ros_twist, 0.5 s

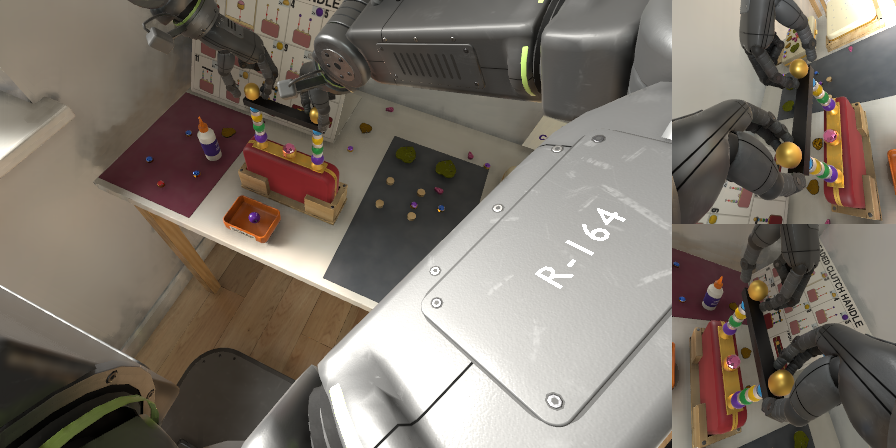R 527 -32 256, -1 -2 -100, 69 72 -2, 31, tips 12 17 104, 20 61 105, 5 61 105, -8 34 50, -18 33 45. L 530 92 255, -1 2 -100, -57 82 2, 32, tips 12 -18 105, 20 -63 105, 5 -62 105, -8 -34 50, -18 -34 44. Base. Camera 149 -220 644, 47 17 -87, 41 -91 4

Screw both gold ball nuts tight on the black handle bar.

right_twist: {linear: {x: 0.002, y: -0.002, z: 0.000}, angular: {x: 0.00, y: 0.00, z: 1.82}}
right_gripper: {position: 0.033}
right_thumb: {thumb_x: 0.000, thumb_y: 0.000, thumb_z: 0.000}
right_index: {index_x: 0.000, index_y: 0.000, index_z: 0.000}
right_middle: {middle_x: 0.000, middle_y: 0.000, middle_z: 0.000}
right_ring: {ring_x: 0.000, ring_y: 0.000, ring_z: 0.005}
right_little: {little_x: 0.002, little_y: 0.000, little_z: 0.006}
left_twist: {linear: {x: 0.000, y: -0.004, z: 0.000}, angular: {x: 0.00, y: -0.01, z: 1.83}}
left_gripper: {position: 0.032}
left_thumb: {thumb_x: 0.000, thumb_y: 0.000, thumb_z: 0.000}
left_index: {index_x: 0.000, index_y: 0.003, index_z: -0.001}
left_middle: {middle_x: 0.000, middle_y: 0.000, middle_z: 0.000}
left_ring: {ring_x: 0.000, ring_y: 0.000, ring_z: 0.005}
left_little: {little_x: 0.002, little_y: 0.000, little_z: 0.003}
cmd_vel: {linear: {x: 0.000, y: 0.000}, angular: {z: 0.000}}
